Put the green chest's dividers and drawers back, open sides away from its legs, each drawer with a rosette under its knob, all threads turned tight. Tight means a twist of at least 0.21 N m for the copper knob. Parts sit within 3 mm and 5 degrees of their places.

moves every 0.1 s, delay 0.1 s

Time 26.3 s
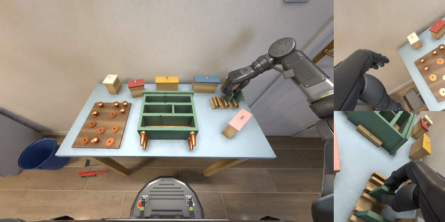C553 R580597353500600500400500498003t515538624i523556626m506556626r490541563l479540557e620563284 L398526299500600500501500400096t515512623i521394624m504394625r487393622l472396602e371523217 E500546

R498465500l500500498
R495458499r500500497l500500498
R486457497
R474461495t502522491m500489495r500501497l500501498
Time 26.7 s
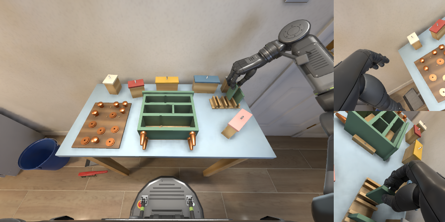C553 R579583353500600500400500498002t515538625i524556625m505555625r490541560l479540554e619559286 L398526299500600500501500400096t515512623i521394624m504394625r487393622l472396602e371523217 E500546

R461468494e492487509
R453474492500501500500r500501498l500501498
R446480491
R444484491r499501498l500501498
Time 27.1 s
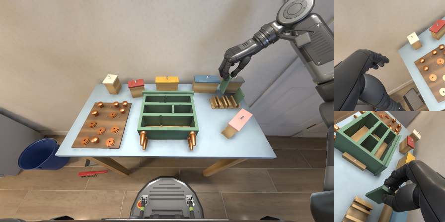C553 R563571350500600500400500499002t515538625i524556625m505555626r490542558l478541552e615554290 L398526299500600500501500400096t515512623i521394624m504394625r487393622l472396602e371523217 E500546

R442488491
R442491491e480494516
R442494491
R443495491500501500500
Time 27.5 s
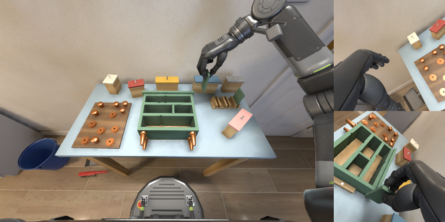C553 R539566346500600500400500499002t515538625i524556625m505555626r490542556l478542551e608552296 L398526299500600500501500400096t515512623i521394624m504394625r487393622l472396602e371523217 E500546

R442497490
R443498490
R444500491e468496516
R450501492e471494513
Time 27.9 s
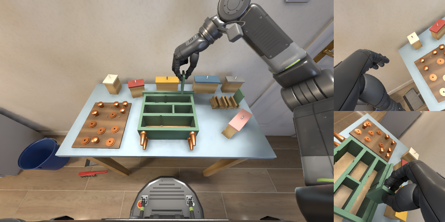C553 R515565342501600500400501499002t515538625i524556625m505555626r490542556l478542551e596550304 L398526299500600500501500400096t515512623i521394624m504394625r487393622l472396602e372523217 E500546

R462508493
R477515495
R490521498
R498520499
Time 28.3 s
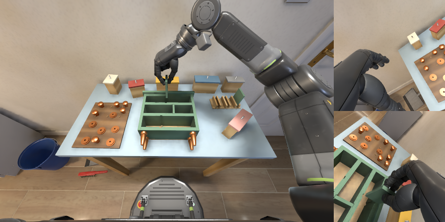C553 R501570340501600500400501500002t515538625i524556625m505555626r490542556l478542551e587550308 L398526299500600500501500400096t515512623i521394624m504394625r487393622l472396602e372523217 E500546

R501514499
hold
hold
hold
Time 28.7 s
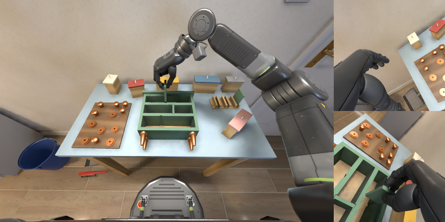C553 R500575340501600500400501500002t515538625i524556625m505555626r490542556l478542551e587554308 L398526299500600500501500400096t515512623i521394624m504394625r487393622l472396602e372523217 E500546

hold
Rr500501500l501499502
hold
Rl501498502
hold
Rl501498501
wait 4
R502500498502500501500
R502501497503499502500
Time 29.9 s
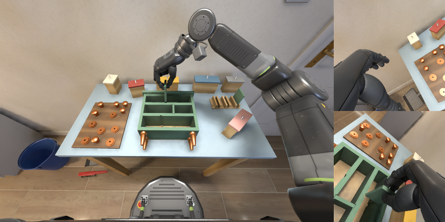C553 R500575340501600500400501500002t515538625i524556625m505555626r490543556l479539553e587554308 L398526299500600500501500400096t515512623i521394624m504394625r487393622l472396602e372523217 E500546

R502502498
R502503499
R501504499
R501505499
